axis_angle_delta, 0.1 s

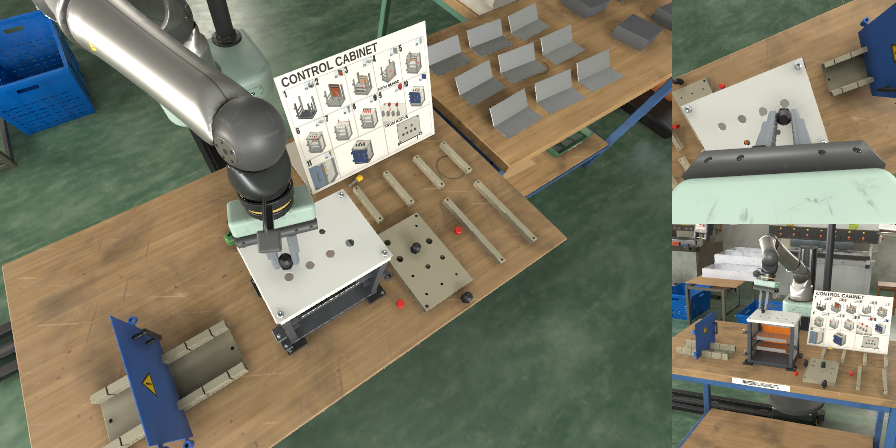R 726 -39 264, 24 -7 -97, -26 -97 0, 19. Base. Camera 935 -81 750, -40 26 -88, 52 86 2

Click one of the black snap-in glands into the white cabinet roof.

position: 1.4 -0.5 -0.3; rotation: -0.40 -0.66 0.64 0.8; gripper: 0.0
base: 0.0 0.0 0.0
